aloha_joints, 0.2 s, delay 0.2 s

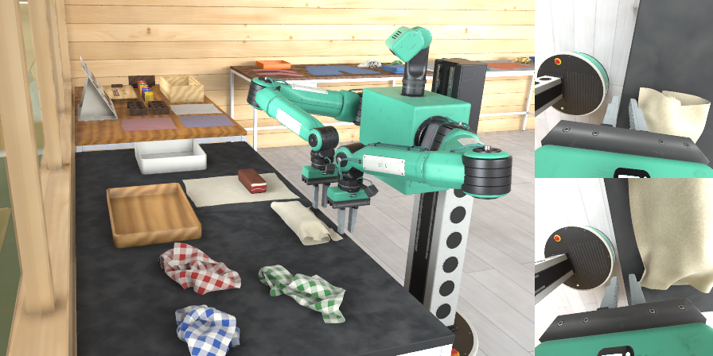R joints 101 8 -100 113 -84 78 14, 398 75 21, 0 0 -100, 100 -1 0, 20. L joints 107 64 -110 136 92 -81 -20, 404 262 20, 1 -1 -100, 100 -1 1, 20. Torso joints 493. Base. Camera 1087 1488 649, -32 -89 -33, -94 33 2
[1.869, 1.110, -1.917, 2.366, 1.601, -1.417, -0.350, 0.18, 1.756, 0.135, -1.740, 1.976, -1.458, 1.364, 0.250, 0.18, 0.493, 0.000, 0.000, 0.000]

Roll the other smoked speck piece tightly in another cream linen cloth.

[1.922, 1.098, -1.858, 2.359, 1.696, -1.472, -0.349, 0.21, 1.805, 0.157, -1.692, 1.979, -1.390, 1.402, 0.228, 0.21, 0.494, 0.000, 0.000, 0.000]
